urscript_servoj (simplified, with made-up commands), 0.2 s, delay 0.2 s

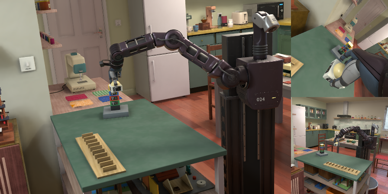R joints 19 137 -97 58 127 -72 88, -113 -688 259, 0 0 -100, -98 -18 0, 33, tips 9 7 105, 17 71 105, 5 33 54, -11 71 102, -17 32 45. Torso joints 546. Base. Camera 1621 -706 667, -96 9 -27, 12 99 -8
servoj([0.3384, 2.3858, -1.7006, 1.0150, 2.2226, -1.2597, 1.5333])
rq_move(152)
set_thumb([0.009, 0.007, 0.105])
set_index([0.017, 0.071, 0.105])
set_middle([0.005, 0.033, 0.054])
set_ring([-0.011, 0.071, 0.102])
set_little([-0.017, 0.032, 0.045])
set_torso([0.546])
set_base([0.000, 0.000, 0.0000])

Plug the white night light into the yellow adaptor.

servoj([0.3464, 2.3804, -1.7062, 1.0043, 2.2227, -1.2609, 1.5263])
rq_move(199)
set_thumb([0.009, 0.018, 0.105])
set_index([0.017, 0.066, 0.105])
set_middle([0.005, 0.033, 0.055])
set_ring([-0.011, 0.067, 0.102])
set_little([-0.017, 0.031, 0.046])
set_base([-0.019, -0.007, -0.0190])
